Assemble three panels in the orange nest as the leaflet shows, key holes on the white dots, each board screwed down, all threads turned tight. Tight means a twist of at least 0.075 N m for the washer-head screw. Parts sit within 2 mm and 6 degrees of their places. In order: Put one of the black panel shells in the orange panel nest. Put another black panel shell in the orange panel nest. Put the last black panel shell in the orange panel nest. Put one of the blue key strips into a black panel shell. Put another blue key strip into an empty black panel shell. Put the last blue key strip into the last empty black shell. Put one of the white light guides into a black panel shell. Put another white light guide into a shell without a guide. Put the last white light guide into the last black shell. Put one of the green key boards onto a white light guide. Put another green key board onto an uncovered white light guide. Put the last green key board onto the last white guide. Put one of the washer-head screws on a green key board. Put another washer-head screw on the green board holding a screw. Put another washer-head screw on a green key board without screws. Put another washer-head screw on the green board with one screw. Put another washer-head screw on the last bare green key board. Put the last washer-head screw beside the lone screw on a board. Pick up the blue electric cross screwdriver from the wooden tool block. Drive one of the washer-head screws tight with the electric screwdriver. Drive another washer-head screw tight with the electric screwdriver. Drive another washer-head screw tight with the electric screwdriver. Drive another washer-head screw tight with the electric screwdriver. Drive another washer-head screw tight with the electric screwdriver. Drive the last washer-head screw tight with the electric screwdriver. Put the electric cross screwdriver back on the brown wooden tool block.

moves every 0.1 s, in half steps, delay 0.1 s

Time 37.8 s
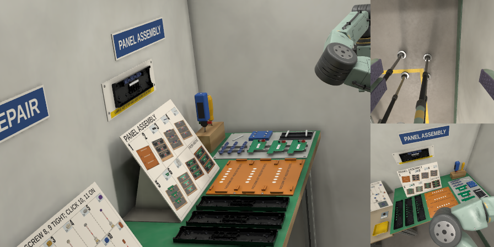C516 R639625717500600500537500593120e595587641

hold
B504499499
B513496498
B525491496
B537486494
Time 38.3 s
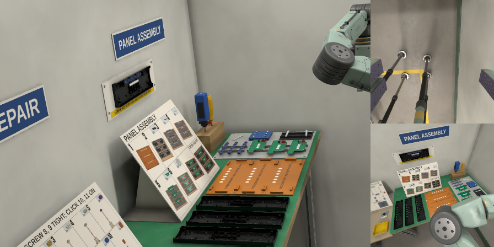C516 R636625720500600500538500593120e591587645

B548483492
B554481490
B558479490
B560478489
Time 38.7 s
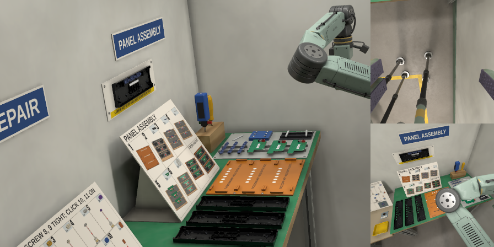C516 R620625739500600500540500592120e574587665

B557479490
B552482491
B545484493
B535488494
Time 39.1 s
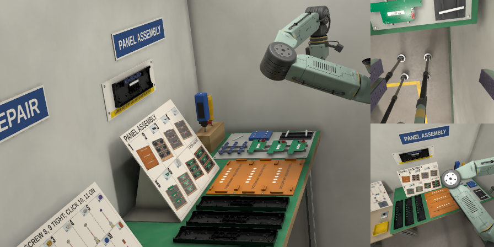C516 R605625758500600500543500590120e557587686

B522492496
B509497498
hold
hold
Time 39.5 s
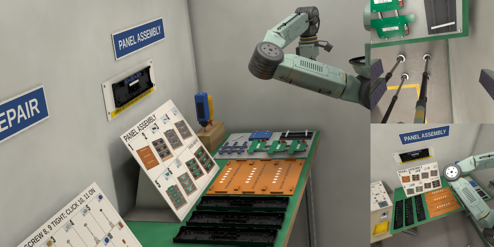C516 R602625763500600500543500590120e552587691

hold
hold
hold
hold
R482512505501502507472
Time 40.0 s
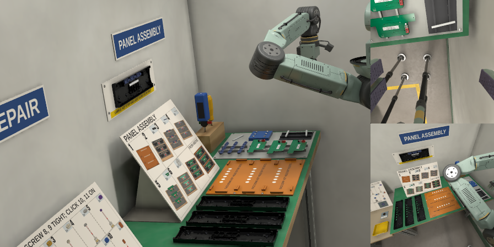C516 R602625763500600500543500590120e553587691

R463524511504504515500
R444534515506506523500
R428542520508508529500
R417544524508510533500
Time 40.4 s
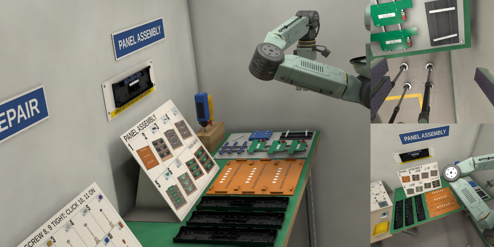C516 R593631766487599503546503589103e552589689

R412542526507512535500
R417536524507512535500e501500485
R419530525509510536500e503494484
R419526525508510538500
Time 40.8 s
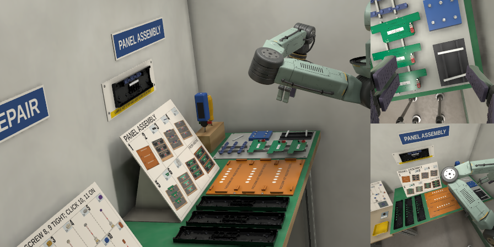C516 R574640771464593510552511585092e551590686

R421524526508512538500
R425520526509512536500
R427516526508514538500
R430512528509514536500e492524494
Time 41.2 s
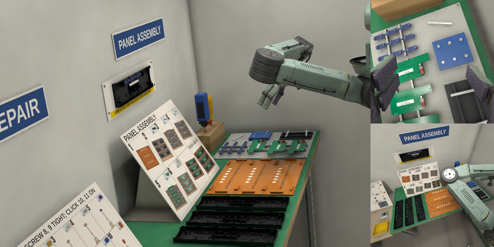C516 R558645776442580519555521581092e551591685

R432510529509514536500e489532495
R438508527507516535500
R444506528507518535500
R451504527509518531500
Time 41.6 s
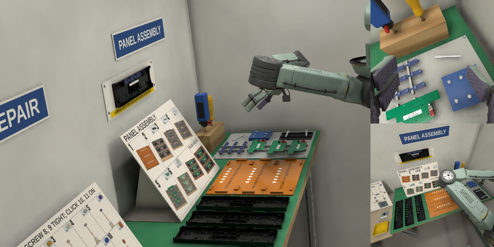C516 R543647782427561530557531576092e550595683

R451502527509520531500
R455500527509524531500e501508476
R463500524511526528500e502506470
R472498520508528524500
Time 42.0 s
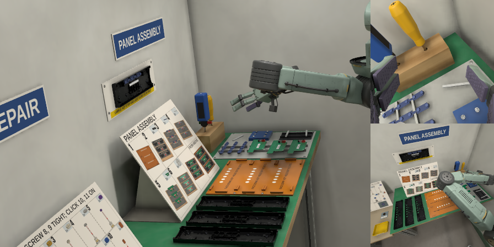C516 R533647788421542545560540569092e550597679

R479496516507530521500
R486494511506532519500
R491492505505534518500e513510437
R495488497504536515500e519506429
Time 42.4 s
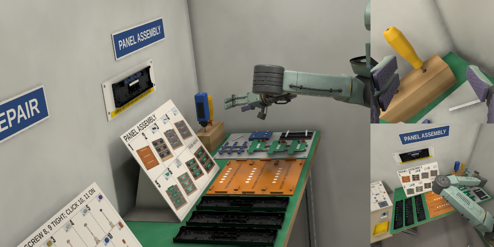C516 R529646791428527563568547557092e551600668

R500486491503536513500e524506425
R504482482501538512500e531504419
R508480475501538512500e537502416
R510476467499536511500e542500418
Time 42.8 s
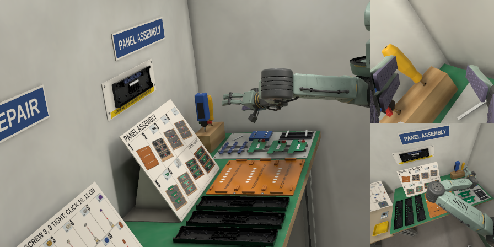C516 R529643788445520581575554538092e558600652

R513476460496536509500
R515476452493536510500
R515478443492536512500
R515478434490536511500
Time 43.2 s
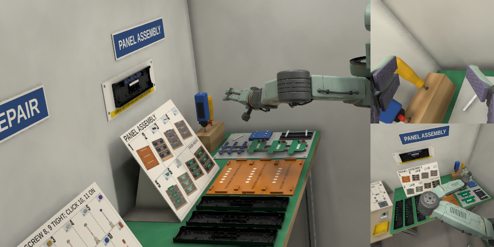C516 R533638779466521592578561515092e569600635

R515480429489534513500
R514484427488534512500
R514488422485534513500e552516450
R512492417483532512500e548516457
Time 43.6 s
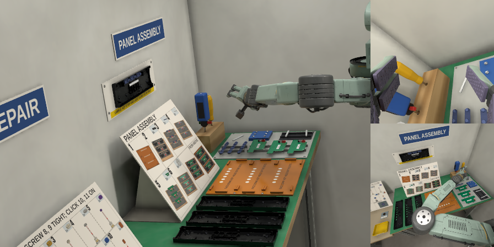C516 R536634764488527595573568490092e581602623

R512498412480530513500e547506463
R512502412480530513500e540498473
R510506411480528513500
R507510410478528514500
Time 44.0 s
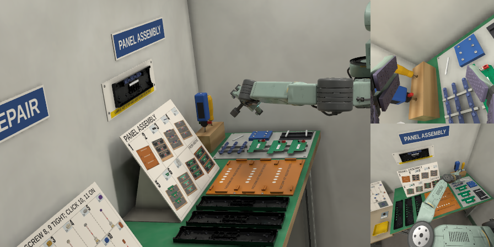C516 R539634745505540591561571465092e591603616

R506512407478528514500
R503516403476528513500
R500518400476526513500
R498520401475526514500
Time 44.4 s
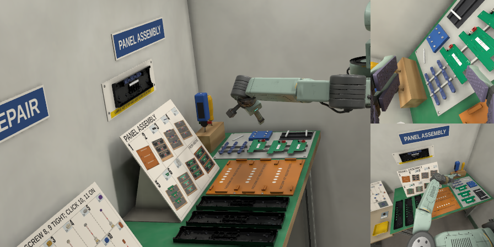C516 R540637727516554582547569445092e596601614

R496522400475526514500
R493524401475526514500
R490526399475524514500
R487528395472524515500
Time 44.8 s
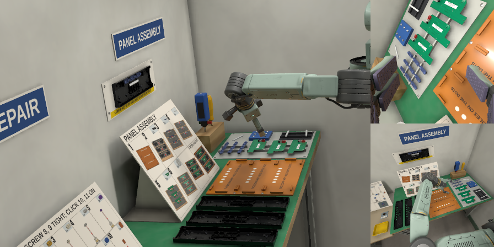C516 R540643702524572565525560424092e601597612

R483528398472522515500
R478528395471522517500
R475528396473522518500
R471530396473522518500
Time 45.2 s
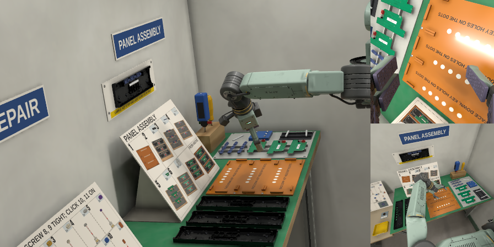C516 R536649679524586545505546411092e603595612

R468530397473520518500e507484504
R464528397472520520500
R458526399473520523500
R456526403474518521500
